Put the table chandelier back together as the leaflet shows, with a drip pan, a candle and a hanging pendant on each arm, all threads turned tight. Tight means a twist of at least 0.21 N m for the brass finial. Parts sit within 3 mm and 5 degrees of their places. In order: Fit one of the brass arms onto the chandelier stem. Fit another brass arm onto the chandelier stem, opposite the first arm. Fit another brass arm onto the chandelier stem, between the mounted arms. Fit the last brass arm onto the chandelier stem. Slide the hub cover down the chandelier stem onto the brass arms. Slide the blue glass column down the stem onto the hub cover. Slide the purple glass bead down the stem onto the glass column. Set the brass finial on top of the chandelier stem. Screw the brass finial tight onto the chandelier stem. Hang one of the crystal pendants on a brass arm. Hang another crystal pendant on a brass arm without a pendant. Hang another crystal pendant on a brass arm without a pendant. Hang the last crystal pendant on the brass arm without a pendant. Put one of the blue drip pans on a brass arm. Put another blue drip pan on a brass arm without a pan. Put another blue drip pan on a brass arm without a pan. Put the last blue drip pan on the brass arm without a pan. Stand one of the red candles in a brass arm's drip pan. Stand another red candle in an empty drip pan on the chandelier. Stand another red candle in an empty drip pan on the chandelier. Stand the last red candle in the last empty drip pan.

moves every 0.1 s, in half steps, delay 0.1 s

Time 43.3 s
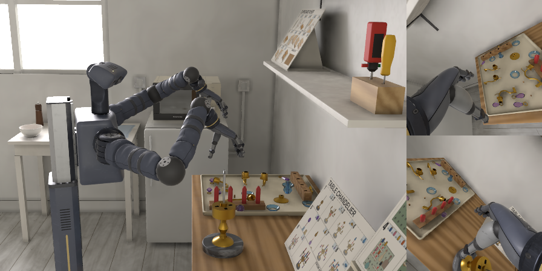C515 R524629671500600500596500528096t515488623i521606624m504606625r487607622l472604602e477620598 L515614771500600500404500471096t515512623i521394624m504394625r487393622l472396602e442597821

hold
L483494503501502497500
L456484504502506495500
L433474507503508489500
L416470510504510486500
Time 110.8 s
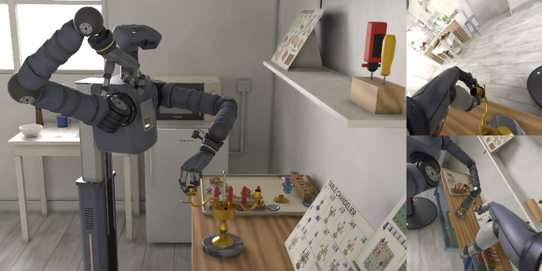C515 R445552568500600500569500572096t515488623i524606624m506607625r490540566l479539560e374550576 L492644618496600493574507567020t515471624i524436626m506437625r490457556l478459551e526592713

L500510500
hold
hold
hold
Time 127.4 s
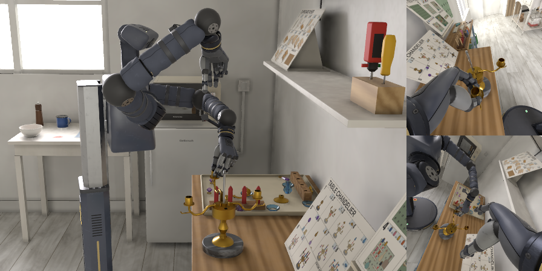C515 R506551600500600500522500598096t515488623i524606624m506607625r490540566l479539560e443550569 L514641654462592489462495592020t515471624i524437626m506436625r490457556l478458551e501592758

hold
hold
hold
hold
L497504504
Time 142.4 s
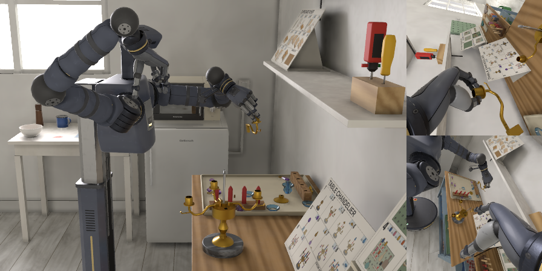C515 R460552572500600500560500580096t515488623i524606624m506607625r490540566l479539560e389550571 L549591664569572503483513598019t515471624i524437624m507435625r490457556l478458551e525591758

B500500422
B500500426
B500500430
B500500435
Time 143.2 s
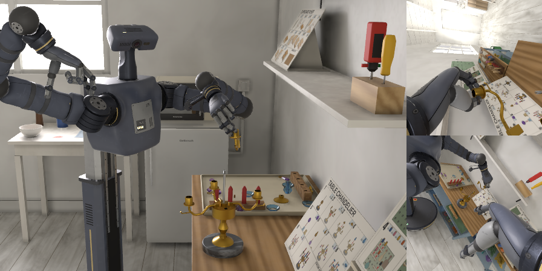C515 R406552566501600500588500548096t515488623i524606624m506607625r490540566l479539560e342550594 L525590614564572474524513596019t515471624i524437624m507435625r490457556l478458551e542591709

R503498501 L504500503 B500500477
B500500487
R505500502 L504500503
L502498503
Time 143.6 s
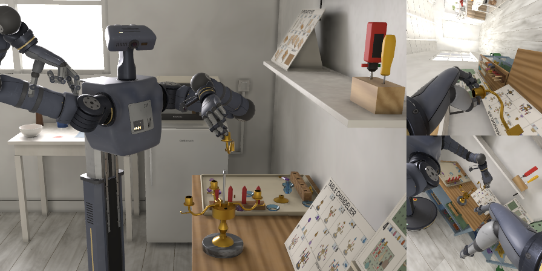C515 R397551568501600500591500542096t515488623i524606624m506607625r490540566l479539560e334550600 L519590606562572469532513594019t515471624i524437624m507435625r490457556l478458551e543591699

hold
hold
hold
L504504491503490501500
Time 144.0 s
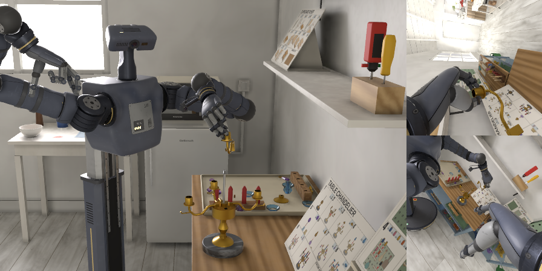C515 R397552568500600500591500541096t515488623i524606624m506607625r490540566l479539560e335550600 L520590606562572469532513594019t515471624i524437624m507435625r490457556l478458551e543591700

L511512483504478503500
L518524470506466506500
L522538461507458508500
L520554462507458508500
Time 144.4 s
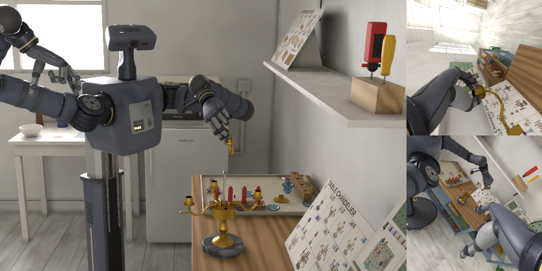C515 R398551568500600500591500542096t515488623i524606624m506607625r490540566l479539560e335550600 L522593603564575481516511598019t515471624i524437624m507435625r490457556l478458551e541590694

L518568470506464506500
L513572482502476503500
L508568489501486502500t502476491
L504560495501492502500
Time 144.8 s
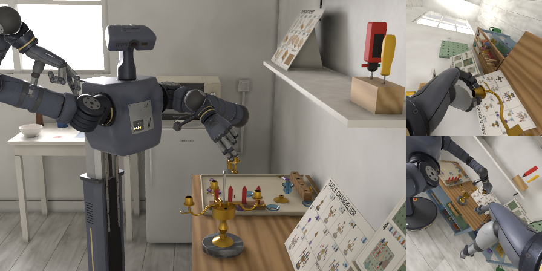C515 R397552567500600500591500542096t515488623i524606624m506607625r490540566l479539560e335550600 L526609596562578502488507599019t515471624i524437624m507435625r490457556l478458551e535597684

L501556497
L500554500500498500500
L500552500e501520511
L500554500
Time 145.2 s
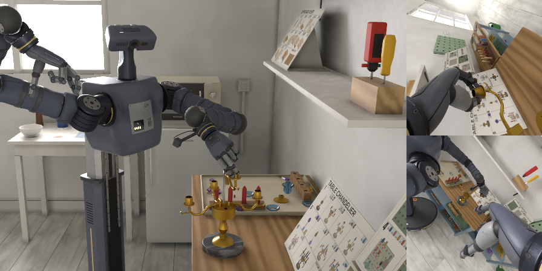C515 R397552568500600500591500542096t515488623i524606624m506607625r490540566l479539560e335550600 L527621596562579504485506599019t516470624i524436625m506435625r490457556l478458551e534602685

L501552502
L501552502
L500552500
L498546501
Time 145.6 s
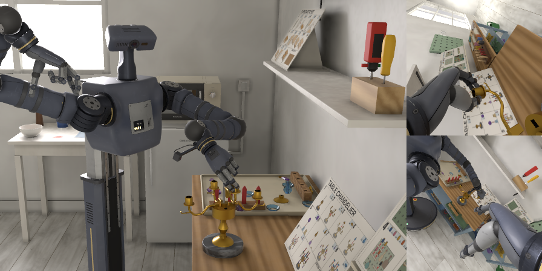C515 R397552568500600500591500542096t515488623i524606624m506607625r490540566l479539560e335550600 L527634596562579504485507599019t516470624i524436625m506435625r490457556l478458551e533609687

L498536501
L500520500
hold
hold
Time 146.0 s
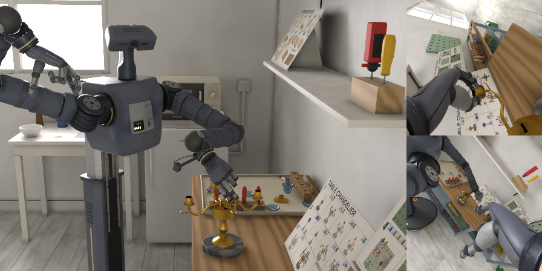C515 R397552568500600500591500542096t515488623i524606624m506607625r490540566l479539560e335550600 L527641596562579504485507599019t516470624i524436625m506435625r490457556l478458551e532612688

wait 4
L498498501
hold
Lt500476491m499513495
hold
hold
L502502499502500503500
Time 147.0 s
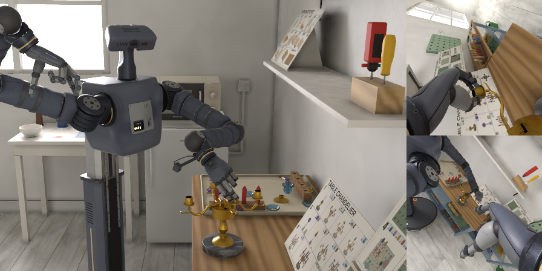C515 R397552568500600500591500542096t515488623i524606624m506607625r490540566l479539560e335550600 L526640596562579504485507599019t516470624i524436625m506435625r490457556l478458551e532612688

L504504500501500506500
L504508500501500506500
L503512501
L500512500501500502500
